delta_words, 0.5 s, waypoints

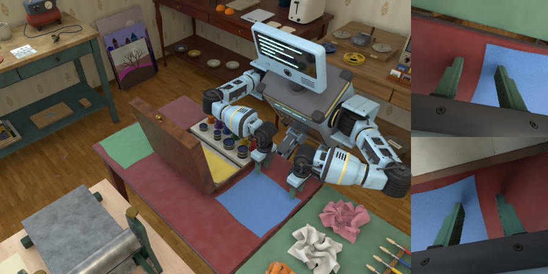R 201 1101 997, 0 100 -1, 74 1 67, 44. L 323 1101 860, -1 100 0, -73 -1 -69, 44. Base. Camera 1126, -3 67 74, 100 4 0

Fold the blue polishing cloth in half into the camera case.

R left 93 up 33 near 81 tipaway 0 L left 90 up 32 near 88 tipaway 0 B500500500
